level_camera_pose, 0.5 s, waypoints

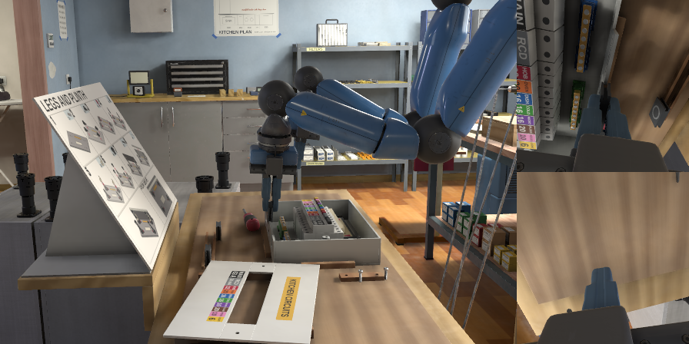R 98 298 1532, -14 99 -1, -99 -14 -5, 0. L 20 316 1185, -7 99 10, -100 -6 -5, 9. Base. Camera 414, 0 20 98, 100 1 0
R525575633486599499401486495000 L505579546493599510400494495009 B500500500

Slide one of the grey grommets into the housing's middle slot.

L505581546500600501400500495000
